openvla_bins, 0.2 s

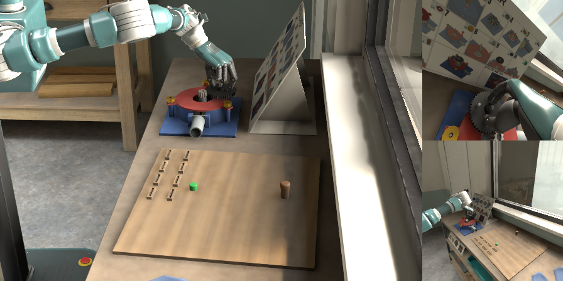R 28 -166 2027, 4 87 49, 91 17 -38, 32, tips 15 23 124, 24 70 125, 6 70 125, -10 40 66, -21 39 59. Base. Camera 906, -3 -88 -47

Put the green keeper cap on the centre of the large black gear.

128 127 128 128 128 128 85 128 128 128 128 128 128 128 128 128 128 128 128 128 128 128 128 128 128
